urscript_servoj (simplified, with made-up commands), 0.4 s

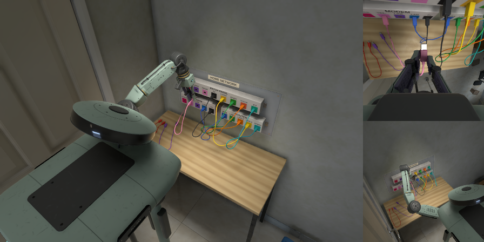R joints -66 114 69 78 -119 -101 -22, 741 146 343, 15 -21 -97, -3 -98 21, 16. Torso joints 589. Base. Camera -167 -499 1123, 59 48 -65, 59 -81 -6
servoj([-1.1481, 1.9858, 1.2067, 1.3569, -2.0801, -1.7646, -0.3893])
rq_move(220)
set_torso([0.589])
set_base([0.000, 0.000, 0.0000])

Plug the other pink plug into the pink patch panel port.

servoj([-0.9705, 1.9684, 1.3082, 1.1298, -2.0105, -1.7457, -0.3247])
rq_move(255)
set_base([0.000, 0.000, -0.0002])
